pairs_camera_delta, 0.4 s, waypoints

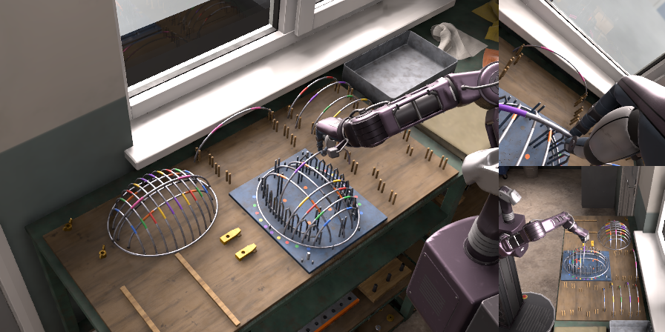R 169 -39 1474, -10 59 80, -50 -73 47, 0, tips 13 32 105, 14 45 106, 5 37 56, -8 35 50, -18 35 45. Base. Camera 1269, 3 -68 -73

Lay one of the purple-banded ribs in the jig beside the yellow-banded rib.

position x=-8 y=+43 z=+37 rotation rx=-0.2 ry=-0.3 rz=+0.0 thumb thumb_x=+0 thumb_y=+7 thumb_z=-2 index index_x=+0 index_y=-7 index_z=-2 middle middle_x=+0 middle_y=+0 middle_z=+0 ring ring_x=+0 ring_y=+0 ring_z=+0 little little_x=+0 little_y=+0 little_z=+0 | base forward=+0 left=+0 turn_left=+0.0
